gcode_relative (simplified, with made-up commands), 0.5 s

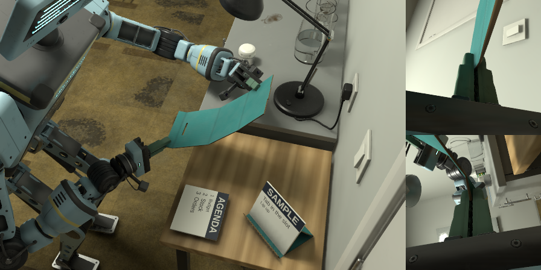R 431 9 849, 61 79 -1, -1 0 -100, 2. L 665 132 1013, 37 -79 49, 80 0 -60, 2. Base. Camera 739 -749 1807, -17 64 -75, 97 26 1

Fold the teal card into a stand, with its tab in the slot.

T1 G91 G1 X8.7 Y-5.5 Z-4.1 A-0.1 B14.7 C0.3 S0.0
T2 G91 G1 X-83.5 Y-4.5 Z49.7 A-0.1 B-33.5 C-0.1 S0.1
